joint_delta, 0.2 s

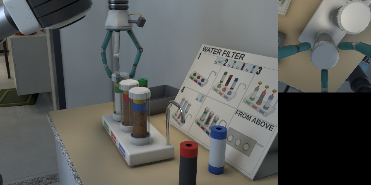R joints 121 53 -92 124 113 -97 -114, 491 -190 186, -1 0 -100, -100 -10 0, 63, tips 0 -38 200, 33 19 199, -33 19 199. Torso joints 264. Base. Camera 235 -1075 409, 32 90 -29, 94 -34 -1

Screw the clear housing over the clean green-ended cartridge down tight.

R489503512504492495384501t500500500i500500500m500500500 B500500500
